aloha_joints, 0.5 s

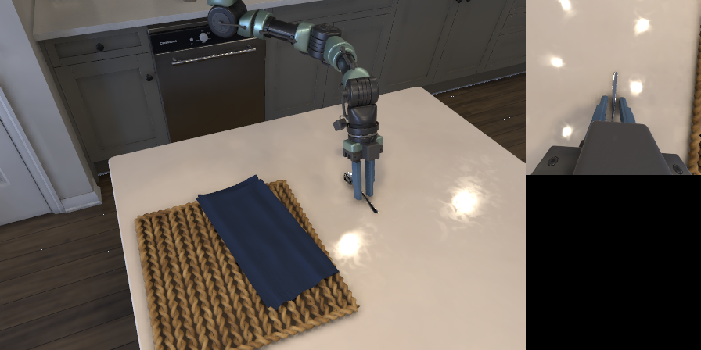R joints -48 86 82 69 -76 -77 -22, 656 129 15, 34 1 -94, 2 -100 0, 21. Torso joints 530. Camera 1150 -335 666, -67 28 -69, 38 93 1
[-0.838, 1.497, 1.432, 1.202, -1.324, -1.348, -0.377, 0.26, 0.530]

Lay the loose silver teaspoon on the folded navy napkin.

[-0.838, 1.496, 1.432, 1.202, -1.324, -1.348, -0.377, 0.07, 0.530]
